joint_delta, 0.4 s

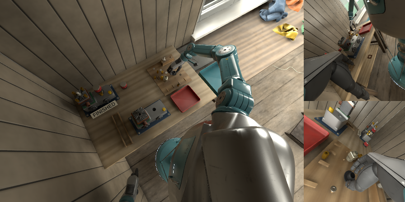R joints 13 73 -47 53 151 -50 -106, 328 -579 40, 3 3 -100, 76 64 4, 35, tips 15 22 124, 24 72 126, 6 72 125. L joints -5 22 1 139 56 -99 -39, 280 183 173, 0 0 -100, -34 94 0, 64, tips 15 7 124, 15 -100 125, 7 -44 75. Torso joints 405. Base. Camera 234 21 993, 16 -31 -94, -92 -38 -3

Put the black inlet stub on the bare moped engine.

R500500500500500500500485t500508500i500490500m500492500 L500500500500500500500501t500500500i500499500m500500500 B500500500
